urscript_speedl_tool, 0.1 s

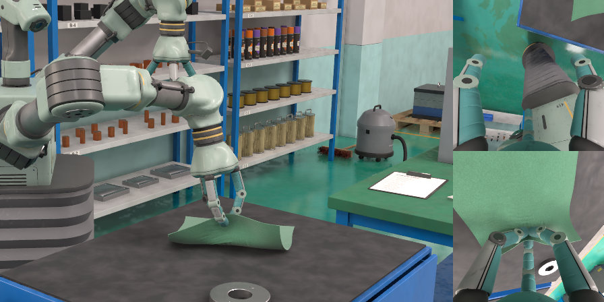R 12 470 1409, 23 97 -12, 64 -24 -73, 2, tips 0 -8 147, 7 4 146, -10 5 147. L -123 300 1773, 0 100 0, 17 0 -99, 142, tips 0 82 147, 71 -41 147, -71 -41 147. Camera 1637, 1 23 97, 100 -3 0

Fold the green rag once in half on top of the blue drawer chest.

speedl(in_tool([0.007, 0.004, -0.052, -0.20, -0.55, -0.17]), a=5) # right
rq_move(255) # right
set_thumb([0.000, 0.000, 0.000]) # right
set_index([0.000, 0.000, 0.000]) # right
set_middle([0.000, 0.000, 0.000]) # right
speedl(in_tool([-0.005, 0.005, -0.001, 0.00, 0.00, 0.00]), a=5) # left
rq_move(0) # left
set_thumb([0.000, 0.000, 0.000]) # left
set_index([0.000, 0.000, 0.000]) # left
set_middle([0.000, 0.000, 0.000]) # left
